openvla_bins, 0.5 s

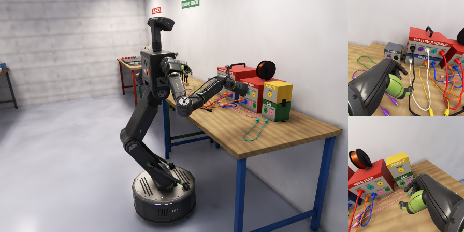R 431 -156 1629, 20 30 93, 97 4 -22, 18, tips 15 23 125, 15 70 126, 6 44 75, -10 40 67, -22 39 60. L 133 -368 2231, 50 83 -25, -75 27 -61, 23, tips 15 -20 124, 15 -73 125, 6 -43 74, -10 -41 65, -21 -39 60. Base. Camera 1457, -5 -94 -34

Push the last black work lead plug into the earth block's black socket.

128 128 128 128 128 128 50 128 128 128 128 128 128 128 128 128 128 128 128 128 128 128 178 156 35 136 148 143 61 128 128 128 128 128 128 128 128 128 128 128 128 128 128 128 128 128 128
